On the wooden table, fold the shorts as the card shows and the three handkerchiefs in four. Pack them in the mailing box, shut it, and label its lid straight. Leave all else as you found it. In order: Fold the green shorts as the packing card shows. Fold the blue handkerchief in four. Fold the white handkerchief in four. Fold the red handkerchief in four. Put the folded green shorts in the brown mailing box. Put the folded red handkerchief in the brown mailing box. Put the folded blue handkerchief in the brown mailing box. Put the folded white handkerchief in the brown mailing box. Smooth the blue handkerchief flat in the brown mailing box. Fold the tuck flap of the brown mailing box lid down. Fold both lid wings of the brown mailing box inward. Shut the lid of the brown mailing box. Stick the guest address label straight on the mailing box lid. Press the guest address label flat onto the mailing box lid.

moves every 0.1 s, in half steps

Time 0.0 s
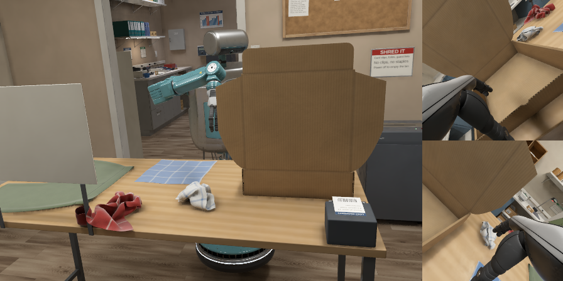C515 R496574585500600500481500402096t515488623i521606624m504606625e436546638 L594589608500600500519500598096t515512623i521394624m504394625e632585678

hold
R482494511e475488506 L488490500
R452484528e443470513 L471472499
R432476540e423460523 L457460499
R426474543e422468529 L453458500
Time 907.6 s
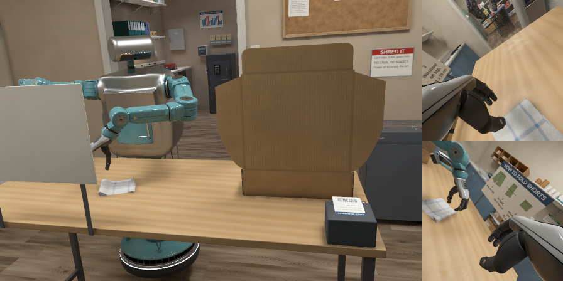C515 R318575608504599484523483404035t515522624i521572625m504572625e263537695 L379610575503600501598497520038t515479624i521427626m504427625e465562611

L504556497500500498500
L502544500
L500542500
L500538500
L500524500
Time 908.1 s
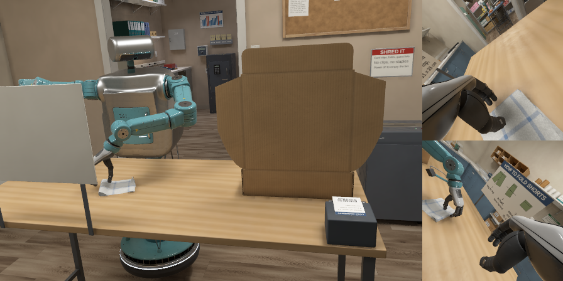C515 R318575608504599484523483404035t515522624i521572625m504572625e263537695 L379621575504600501598496520038t515479624i521427626m504427625e464567612

hold
hold
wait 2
L500504500
L500510500
L500512500
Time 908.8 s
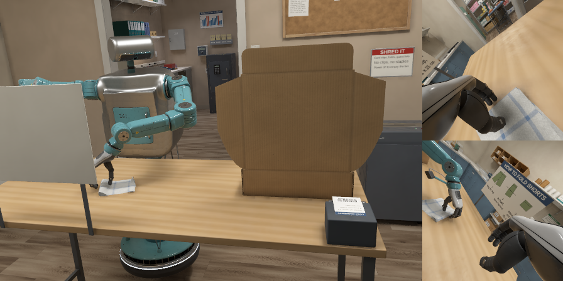C515 R318575608504599484523483404035t515522624i521572625m504572625e263537695 L379624575504600501598496520038t515479624i521427626m504427625e463568613

L500512500
L500512500
L500512500
L500512500
L500512500
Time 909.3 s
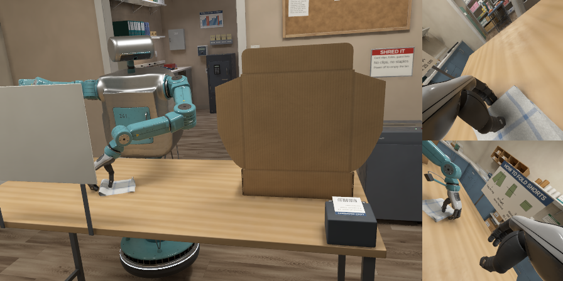C515 R318574608504599483523483404035t515522624i521572625m504572625e263537695 L379627575503600500598497520037t515479624i521427625m504427625e463569613

L502514500
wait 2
L504512501t501498500i500501500
L506512501t501492499i500504500m500502500
L506514501501500496500t502482497i499510498m500506499
L509514503t502480495i499513497m500507498
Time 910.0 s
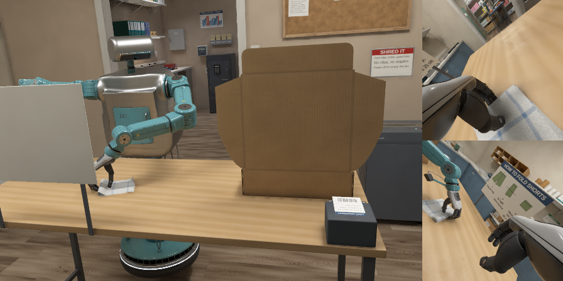C515 R318575608504599484523483404035t515522624i521572625m504572625e263537695 L379627575503600500598497520034t515477624i521428625m504428625e463569613

L511514502t502476492i499519495m500509497
L511512502501500496500t502480492i500517495m500509497
L508508501501500494500t501486495m500507499
L508508501t501489496i500512496m500506499
L508508501501500496500t502489496i499512497m500505500
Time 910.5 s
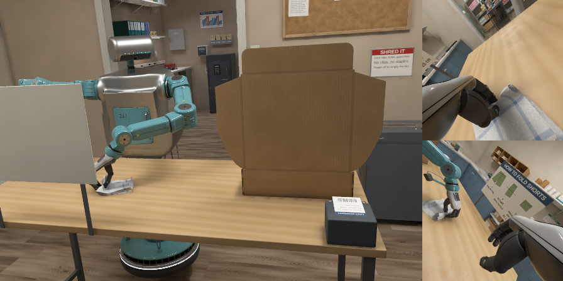C515 R318575608504599483523483404035t515522624i521572625m504572625e263537695 L380627575505600501598495520000t516455619i521441622m504439622e463569613

L509508503501500496500t502489496i499512497
L509508503501500496500m500505499
L510510500501500496500t502490496i500512496m500505499
L510510500501500496500t502491497i500512496
L510510500501500494500t502488495i499514495m501506498
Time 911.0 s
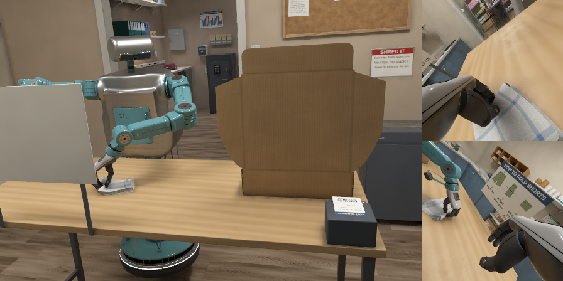C515 R318575608504599483523483404035t515522624i521572625m504572625e263537695 L381627576507600502598493521000t516456620i521442624m504442623e464569613

L511508502t502485494i499515495m501506498
hold
L508508501501500496500m500506498
Lt502486495i499514495
Lt501489496i499513495
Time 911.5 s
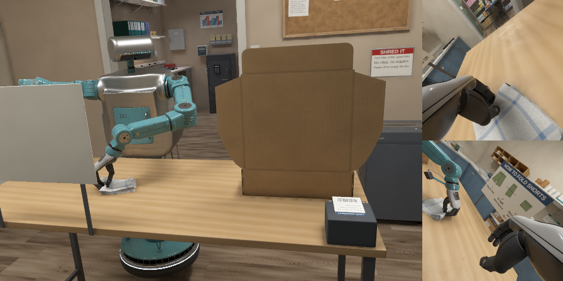C515 R318575608504599483523483404035t515522624i521572625m504572625e263537695 L382627576509600502597491521000t516456621i522442624m504442624e464568613

Lt501491497i499511496m500505498
L504510501t500493498i499510497m500504499
Lt500495498i499509497
L506510501499500496500t500495498i499508497
L509508503501500494500i499508497
L511508502503500491500
hold
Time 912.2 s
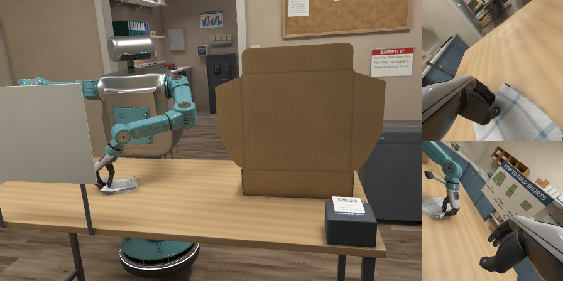C515 R318575608504599483523483404035t515522624i521572625m504572625e263537695 L383627576511599503597488521000t516457622i521443625m504443625e463567613

hold
L504508501499500496500t500495499
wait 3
Lt501494498
hold
hold
L506500501
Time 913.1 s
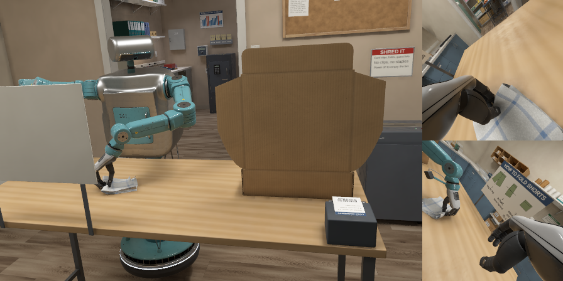C515 R318575608504599483523483404035t515522624i521572625m504572625e263537695 L383627576513599503597487521000t516457622i521443625m504443625e463567612

L508490501
L506482501
L504478501
L502480502
L502480500
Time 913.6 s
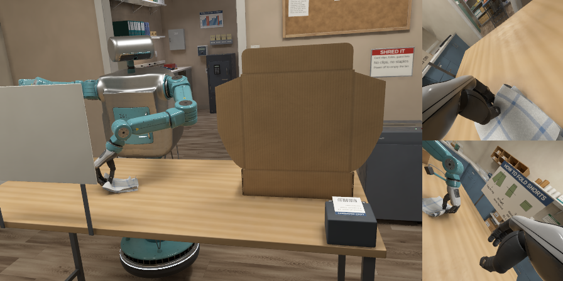C515 R318574608504599483523483404035t515522624i521572625m504572625e263537695 L385622576514599503597486521000t516458622i521443625m504443625e465565612

L504480499
L504480501e506484497
L502488502
hold
L500500500
hold
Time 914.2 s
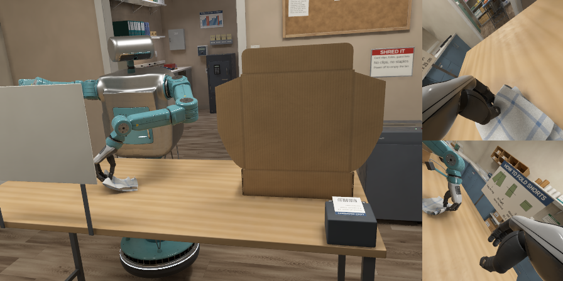C515 R318575608504599484523483404035t515522624i521572625m504572625e263537695 L386619577514599503597486521000t516458622i521443625m504443625e466563612

hold
L500506500
L502514500
L502518502
L504518501
L504516501
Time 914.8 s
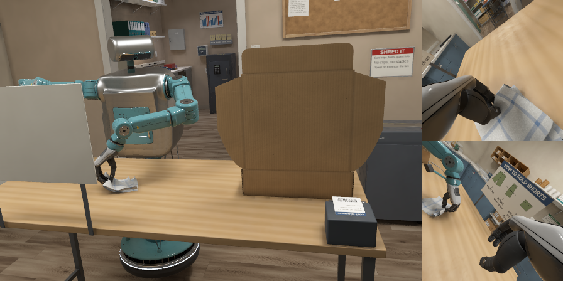C515 R318575608504599484523483404035t515522624i521572625m504572625e263537695 L386622577514599503597486521000t516458622i521443625m504443625e466564612

L502516500
L502516500
L502516500
L500514500t500498499i499504498m500501499
L496512501t500504501i500499500m500498500
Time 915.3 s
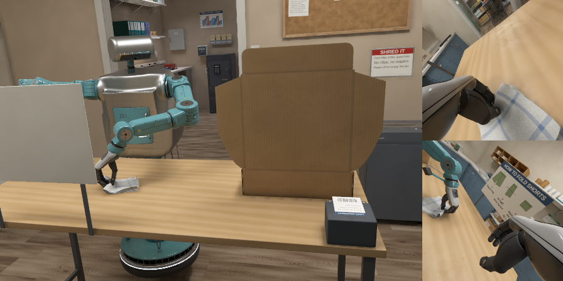C515 R318575608504599483523483404035t515522624i521572625m504572625e263537695 L386625577514599503597486521000t515458622i521444625m504443624e466566613

L494504499499500508500t500514502i500491501m500491501
L498500500496500515500t500510502i500495501m500495501
L502498500495500519500t500513502i500491501m500492501
L502498500497500517500t500503500i500498500m500499500
L498498498498500511500t500507500i500493500m500494500
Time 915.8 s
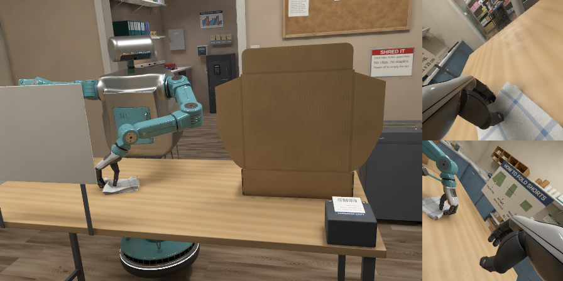C515 R318575608504599483523483404035t515522624i521572625m504572625e263537695 L385626577502600500598498521022t515472625i521435626m504435625e470569614

L496498499t500501500i500499500m500499500
L496492501t500506500i500494500m500494500
L498486500t500502500i500499500m500498500
L498482500t500507500i500493500m500493500
L498482498t500501500i500499500m500498500
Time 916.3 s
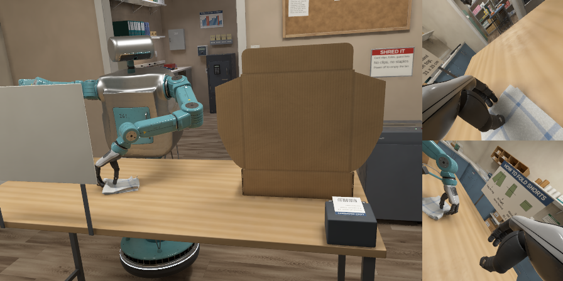C515 R318575608504599484523483404035t515522624i521572625m504572625e263537695 L385623576500600500598500521032t515477625i521430625m504430625e470568614

L498482498t500506500i500494500m500494500
L498484500t500510500i500490500m500490500
L498490500t500511500i500489500m500489500
hold
hold
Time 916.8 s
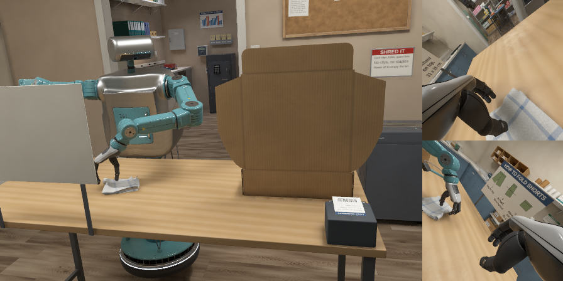C515 R318575608504599484523483404035t515522624i521572625m504572625e263537695 L384620576500600500598500521056t515488625i521418626m504417625e470567614

hold
hold
L500504500
L500510502
L500514502
L500514502
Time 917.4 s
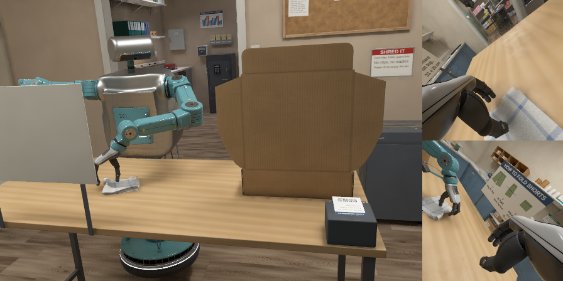C515 R318575608504599484523483404035t515522624i521572625m504572625e263537695 L384622577500600500598500521058t515489625i521417626m504416625e470568614

L500514502
L500514502500498500500
L500514502
L498514502e496498499
L498514502502500498500e496498499
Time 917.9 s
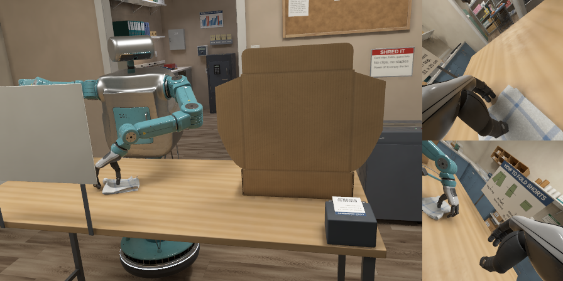C515 R318574608504599484523483404035t515522624i521572625m504572625e263537695 L384625577500600500598500522058t515489625i521417626m504416625e470569614

L500512500m500501500
L500514502
L500514502500498500500
Lt500499500
L502516502
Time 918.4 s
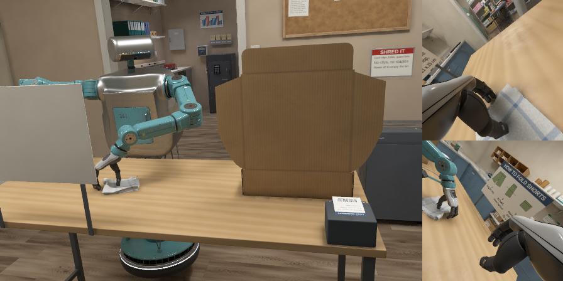C515 R318574609504599483523483404035t515522624i521572625m504572625e263537695 L384627577501600500597499523059t514491624i521417626m504417625e469569614

Lt501498500
Li500501500
Lm501500500
Lt501497500m500501500
L507514503t501491500i500505500m500503500
Lt502482498i500510499m500505499
L509514503t502472496i499518498m500509499
L507514503t502473495i499517497m500510498
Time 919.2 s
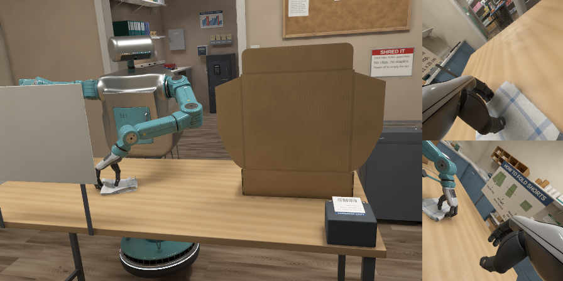C515 R318574608504599483523483404035t515522624i521572625m504572625e263537695 L385627577502600500597498523032t515474622i521429624m504424624e470569614

L505514503500502498500t500505501i500496501m500500501
L505512503t499514503i501492502m500498502
L509512503502500498500t499520503i501489502
L509514503t500513502i501493501m500500501
Li501495501
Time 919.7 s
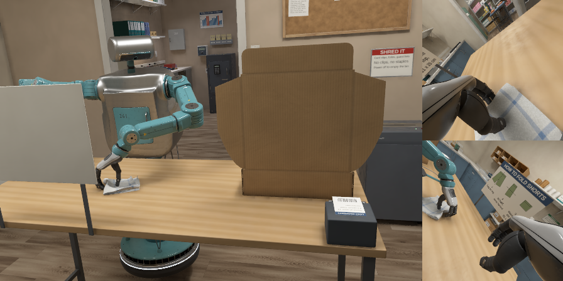C515 R318574608504599483523483404035t515522624i521572625m504572625e263537695 L385627578502600500597498522042t514482624i521424625m504425625e471569615

L509516503501500496500t501500500i500499500m500501500
L511516502t501491499i500505499m500502499
L511516502t502482497i499511498m500505499
L511516502t502473494i499519497m500508498
L511514502t502477494i499517497m500507498
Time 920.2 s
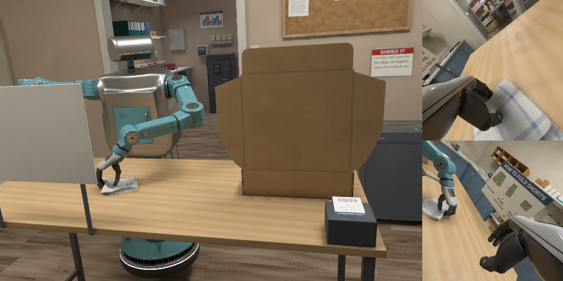C515 R318575608504599483523483404035t515522624i521572625m504572625e263537695 L386627578502600500597498522016t516463621i521435624m504431624e471569615

L511514502501500496500t502477491i499518495m500510497
L511510502t501486495m500509499
L509508503t501493498i500508498m500506500
L509510503m500503500
L509510503501500496500t500496500i500508499m500502501
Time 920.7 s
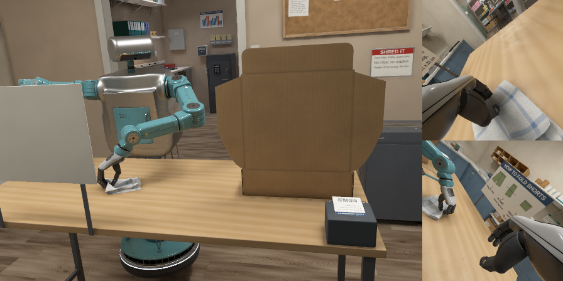C515 R318574608504599483523483404035t515522624i521572625m504572625e263537695 L387627578503600501597497523000t517454619i520440623m504439623e472569615

L509510503t500497500
L509512503t500499501i500507499
L511512502t500498500m500503500
L511512502t500500501i500506499m500502500
L511512502501500496500t500496499i500508498m500503500
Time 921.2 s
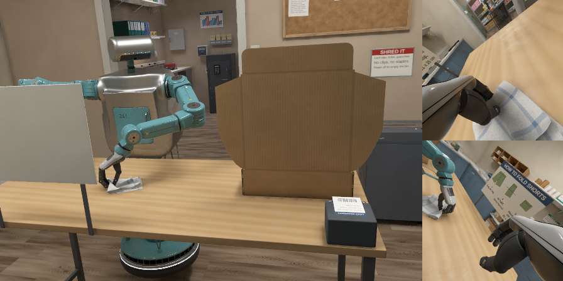C515 R318574608504599483523483404035t515522624i521572625m504572625e263537695 L388627578504600501597496523000t517456621i521441624m504441624e473569615

L511512502
L511512502t501489495i500512496m500505498
L511510502501500496500
L511510502t501490496
Lt500490496
Lt500491496i499511496m501502499
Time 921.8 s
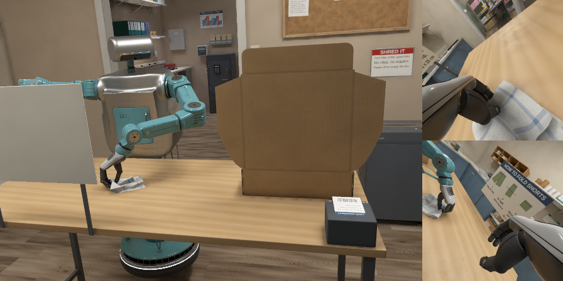C515 R318574608504599483523483404035t515522624i521572625m504572625e263537695 L389627579505600501597495523000t517456621i521441625m504444623e473568615

Lt500492497i499511497
Lt500493498i499510497m500502500
Lt500494498i499509497
hold
L508510501
L508510501501500496500t500494498
L511508502501500494500i500508497
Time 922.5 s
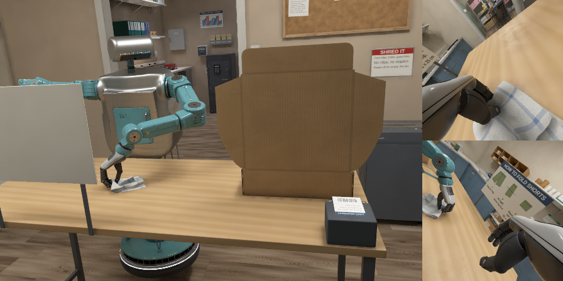C515 R318574608504599483523483404035t515522624i521572625m504572625e263537695 L389627579505600501597495523000t517456622i521442625m504444624e473568615

Lt499495498
hold
L506508501
Li499508498
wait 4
L506502499t500494498
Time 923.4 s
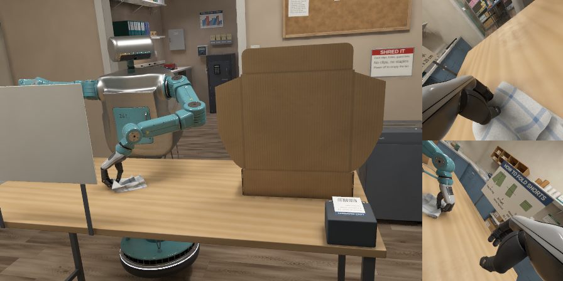C515 R318574608504599483523483404035t515522624i521572625m504572625e263537695 L390627579507600502597493523000t517457622i521442625m504445624e473568615

L508494501
L506486501
L502480500
L502480500
L502480502
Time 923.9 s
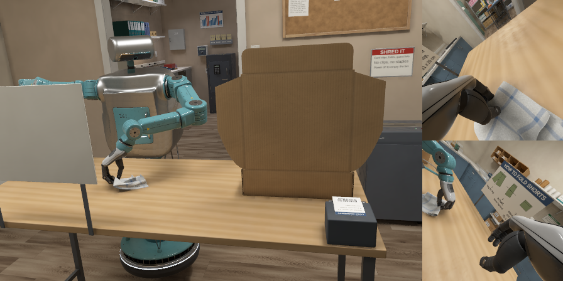C515 R318574608504599483523483404035t515522624i521572625m504572625e263537695 L392623579508600502597492523000t516457622i520443625m504445624e475566615

L504480501
L504482501
L504482499
L502482500
L500488500
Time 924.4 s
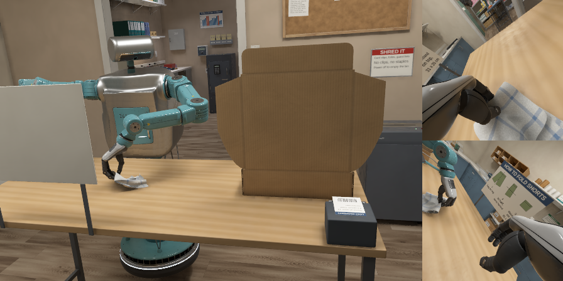C515 R318574608504599483523483404035t515522624i521572625m504572625e263537695 L392618579508600502597492523000t517457622i520443625m504445624e476564615

hold
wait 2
L506492501
L511482502
L513476504e512480500
L513476504
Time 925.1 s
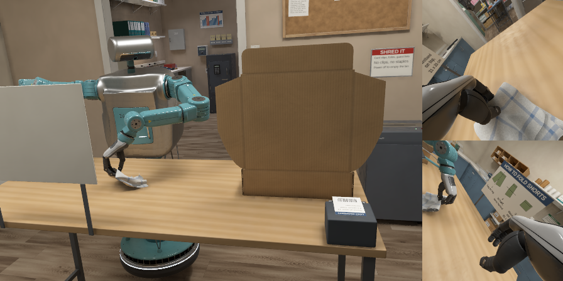C515 R318574608504599483523483404035t515522624i521572625m504572625e263537695 L394615580508600502597492523000t517457622i520443625m504445624e478562615

L512476502
L512476502
L512476502
L513478504
hold
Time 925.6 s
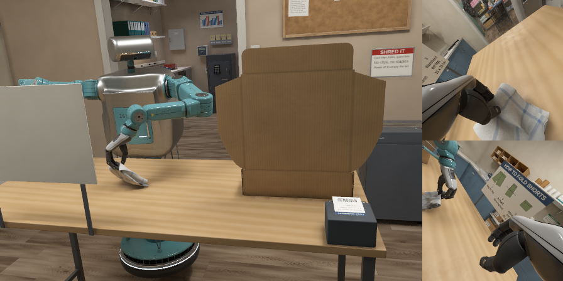C515 R318575608504599484523483404035t515522624i521572625m504572625e263537695 L398608581508600502597492523000t517457622i520443625m504445624e481559616

L502496500
hold
hold
hold
hold
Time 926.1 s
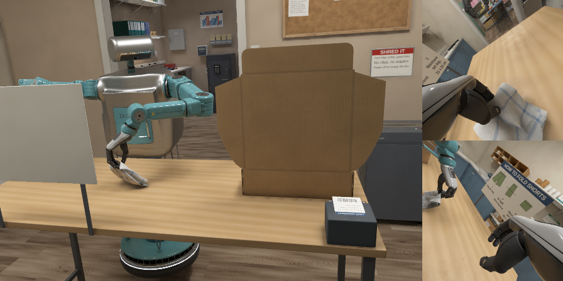C515 R318575608504599484523483404035t515522624i521572625m504572625e263537695 L398608581508600502597492523000t517457622i520443625m504445624e482558616

hold
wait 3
L509490503
L517480503
L519474503
L519476505
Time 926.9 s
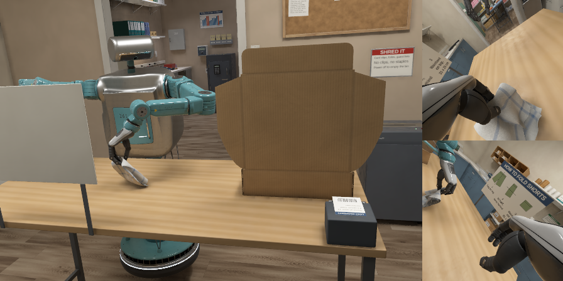C515 R318575608504599483523483404035t515522624i521572625m504572625e263537695 L401604581508600502597492523000t517457622i520443625m504445624e484557617

L519478505
L519478505
L517474503
L512470502
L511470502
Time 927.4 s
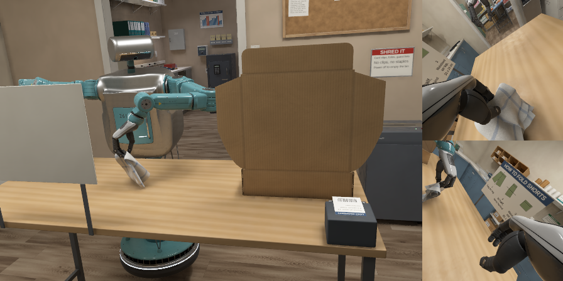C515 R318575608504599484523483404035t515522624i521572625m504572625e263537695 L405598582507600502597492523000t517457622i520443625m504445624e488554618

L512472502
L511472502
L511470502
L511470502
L511472502
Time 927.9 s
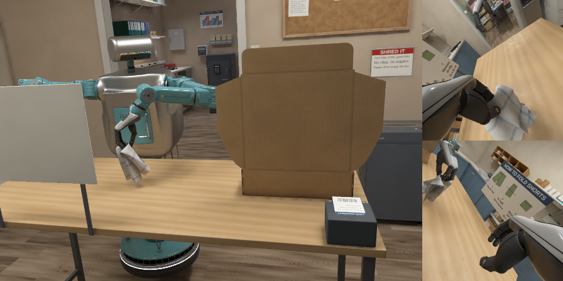C515 R318575608504599484523483404035t515522624i521572625m504572625e263537695 L408589583508600502597492523000t517457622i520443625m504445624e490551619

L507482503
hold
L500500500
hold
hold
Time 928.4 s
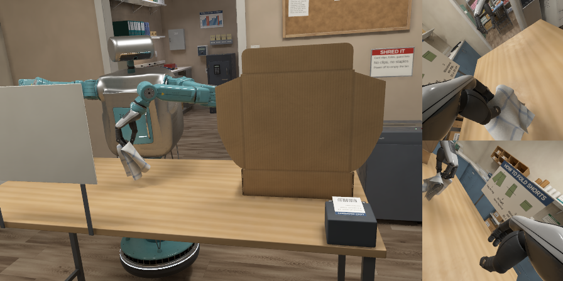C515 R318575608504599484523483404035t515522624i521572625m504572625e263537695 L409588583508600502597492523000t517457622i520443625m504445624e491550619

hold
hold
hold
hold
hold
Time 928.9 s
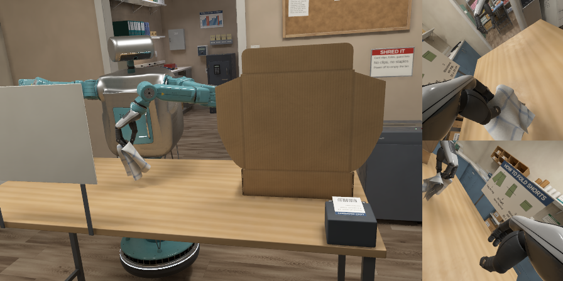C515 R318575608504599484523483404035t515522624i521572625m504572625e263537695 L409588583508600502597492523000t517457622i520443625m504445624e490550619

hold
hold
hold
hold
hold
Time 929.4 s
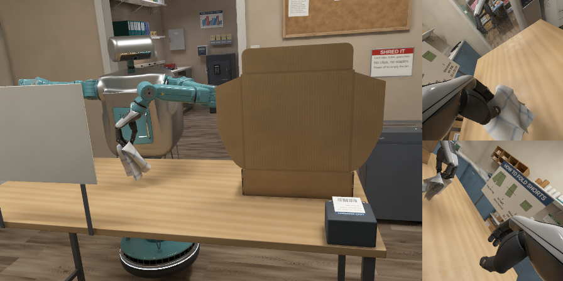C515 R318575608504599484523483404035t515522624i521572625m504572625e263537695 L409588583508600502597492523000t517457622i520443625m504445624e490550619

hold
hold
hold
R494498511500498500500 L485492509498492500500
R490498524498498500500 L471482519498482502500
R487496531498496498500 L461478525497478505500e493482495
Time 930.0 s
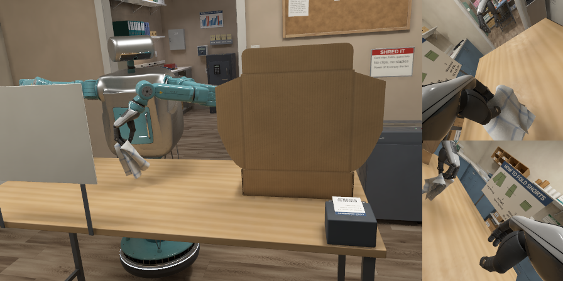C515 R317574611504598483524482404035t515522624i521572625m504572625e262538698 L406586585507600502596493529000t516457622i520443625m504445624e490549619

R487496531498496498500 L461478525497478505500
R488496528 L463478524496478503500
R488496528498496500500 L463478524496478503500
R486496529 L463480524497478505500
R486496529500496498500 L461480525499478504500
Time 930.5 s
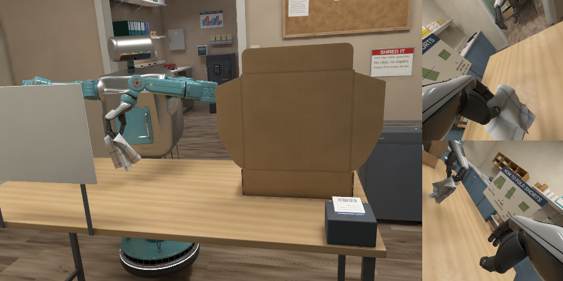C515 R314573618505598481527480406035t515522624i521572625m504572625e260540708 L396580591503600499588498548000t516457622i520443625m504445624e485545617

R486498529500496498500 L461480525499478504500
R486498529498496500500 L461478525496478503500
R488498528498496500500 L463478524496478503500
R488496528 L463480524496476503500
R486496529500496498500 L463480524497478505500
